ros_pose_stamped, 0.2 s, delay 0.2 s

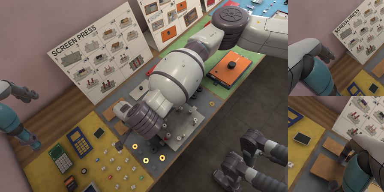R 640 392 31, 0 0 -100, 100 -5 0, 30, tips 24 23 137, 24 93 138, 9 55 81. L 704 583 326, 0 0 -100, -95 30 0, 119, tips 21 14 152, 30 -130 154, 6 -130 154. Camera 395 442 648, 41 -26 -88, -68 -72 -10
right_pose: {position: {x: 0.6398, y: 0.3922, z: 0.0311}, orientation: {x: -0.724, y: -0.690, z: 0.000, w: 0.001}}
right_gripper: {position: 0.0302}
right_thumb: {thumb_x: 0.0240, thumb_y: 0.0234, thumb_z: 0.1369}
right_index: {index_x: 0.0242, index_y: 0.0927, index_z: 0.1377}
right_middle: {middle_x: 0.0088, middle_y: 0.0553, middle_z: 0.0812}
left_pose: {position: {x: 0.7037, y: 0.5828, z: 0.3255}, orientation: {x: 0.590, y: -0.808, z: 0.000, w: 0.000}}
left_gripper: {position: 0.1190}
left_thumb: {thumb_x: 0.0214, thumb_y: 0.0136, thumb_z: 0.1519}
left_index: {index_x: 0.0299, index_y: -0.1296, index_z: 0.1536}
left_middle: {middle_x: 0.0058, middle_y: -0.1301, middle_z: 0.1545}

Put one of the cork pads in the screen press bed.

right_pose: {position: {x: 0.5730, y: 0.3311, z: 0.0687}, orientation: {x: -0.719, y: -0.695, z: 0.002, w: 0.003}}
right_gripper: {position: 0.0147}
right_thumb: {thumb_x: 0.0241, thumb_y: 0.0314, thumb_z: 0.1349}
right_index: {index_x: 0.0253, index_y: 0.0855, index_z: 0.1357}
right_middle: {middle_x: 0.0088, middle_y: 0.0553, middle_z: 0.0799}
left_pose: {position: {x: 0.7036, y: 0.5824, z: 0.3257}, orientation: {x: 0.590, y: -0.808, z: 0.000, w: 0.000}}
left_thumb: {thumb_x: 0.0214, thumb_y: 0.0135, thumb_z: 0.1519}
